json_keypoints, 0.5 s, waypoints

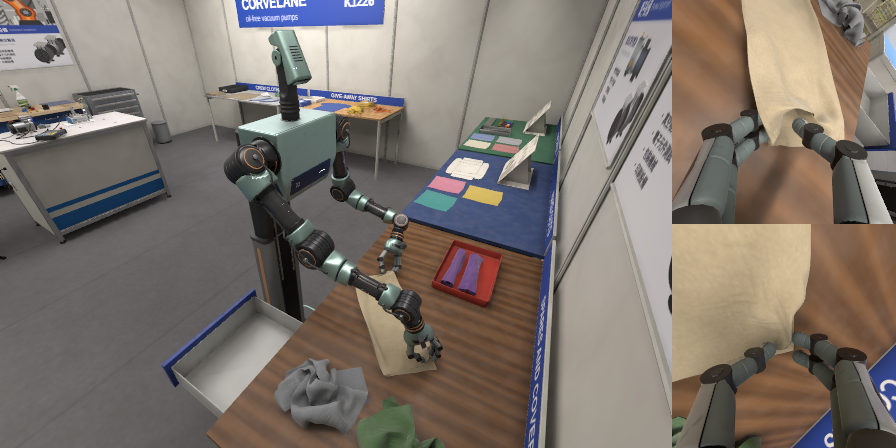R 669 -152 833, 35 14 -93, 69 64 35, 17, tips 0 -18 145, 12 17 146, -12 17 147. L 390 145 832, 11 -78 -62, -71 -49 50, 18, tips 0 18 146, 12 -17 147, -12 -17 147. Base. Camera 748 -782 1716, -46 70 -55, 84 55 -2
{"right": {"points": [627.5, -168.3, 944.2, 656.7, -163.6, 826.4, 682.3, -139.8, 839.6], "thumb": [0.0, -17.6, 145.3], "index": [11.5, 17.0, 146.3], "middle": [-11.5, 16.8, 146.6]}, "left": {"points": [376.3, 238.1, 906.1, 376.1, 135.2, 841.5, 403.0, 153.8, 822.8], "thumb": [0.0, 17.9, 145.7], "index": [11.5, -17.0, 146.7], "middle": [-11.5, -16.8, 146.6]}, "base": [0.0, 0.0, 0.000]}

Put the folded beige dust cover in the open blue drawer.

{"right": {"points": [644.4, -189.7, 954.9, 673.6, -184.8, 837.1, 699.1, -161.2, 850.3], "thumb": [0.0, -17.5, 145.4], "index": [11.5, 16.8, 146.3], "middle": [-11.5, 16.7, 146.6]}, "left": {"points": [356.8, 265.0, 914.4, 356.7, 162.2, 849.8, 383.4, 180.6, 831.2], "thumb": [0.0, 17.7, 145.6], "index": [11.5, -16.7, 146.5], "middle": [-11.5, -16.8, 146.5]}, "base": [-0.1, 0.0, 0.000]}
